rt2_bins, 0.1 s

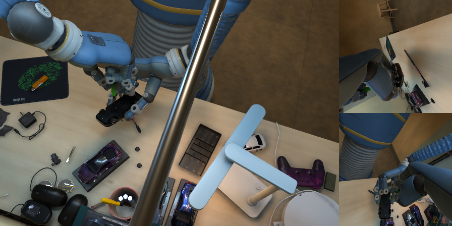R 598 -30 235, 13 7 -99, -70 72 -4, 0, tips 27 63 197, 42 86 199, 11 89 199, -19 69 90. L 605 -6 100, 88 -25 -40, 34 92 17, 32, tips 26 -37 198, 27 -117 199, 11 -72 101, -19 -69 90. Camera 1005 231 993, -44 -8 -90, -31 95 6

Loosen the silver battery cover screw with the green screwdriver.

0 128 128 128 134 131 104 255 128 128 128 128 128 128 128 128 128 128 128 128 128 128 128 128 128 128 227 128 128 128 128 128 128 128 128 128 128 128 128
